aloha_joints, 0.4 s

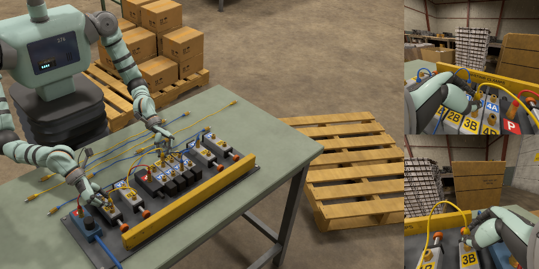R joints 33 15 -14 80 27 -58 87, 639 -139 101, 40 60 -69, 84 -53 3, 4, tips 14 28 104, 14 50 105, 6 38 53. L joints 22 15 -20 99 13 -65 108, 574 126 103, 52 -57 -64, -76 -65 -4, 4, tips 13 -27 104, 13 -50 105, 5 -38 53. Torso joints 351. Base. Camera 1430 -464 1036, -58 52 -63, 66 75 2
[0.382, 0.254, -0.345, 1.729, 0.221, -1.138, 1.892, 0.05, 0.013, -0.027, 0.104, 0.013, -0.050, 0.105, 0.005, -0.038, 0.053, 0.584, 0.263, -0.238, 1.404, 0.472, -1.005, 1.525, 0.05, 0.014, 0.028, 0.104, 0.014, 0.050, 0.105, 0.006, 0.038, 0.053, 0.351, 0.000, 0.000, 0.000]

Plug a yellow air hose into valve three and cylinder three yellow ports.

[0.379, 0.254, -0.347, 1.719, 0.214, -1.122, 1.890, 0.00, 0.014, -0.034, 0.102, 0.014, -0.043, 0.103, 0.005, -0.038, 0.054, 0.583, 0.261, -0.239, 1.397, 0.468, -0.995, 1.523, 0.00, 0.015, 0.042, 0.099, 0.016, 0.036, 0.099, 0.006, 0.038, 0.053, 0.351, 0.000, 0.000, 0.000]
